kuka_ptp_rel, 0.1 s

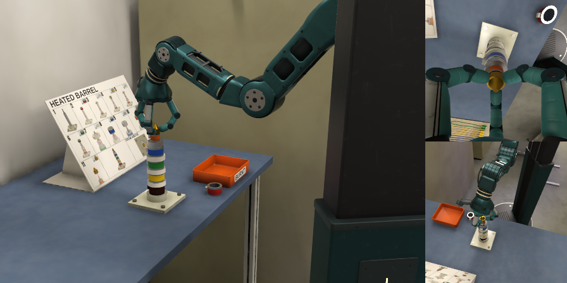R joints -55 31 85 -8 -78 -169, 393 424 208, 0 0 -100, -73 -68 0, 22, tips 0 -19 136, 17 10 136, -17 10 136. Torso joints 840. Base. Camera -1011 436 652, 94 -11 -32, -12 -99 0

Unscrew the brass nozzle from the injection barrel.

PTP_REL {A1 -0.20, A2 0.20, A3 -0.39, A4 -1.31, A5 -0.24, A6 2.16}
GRIP(24.5)
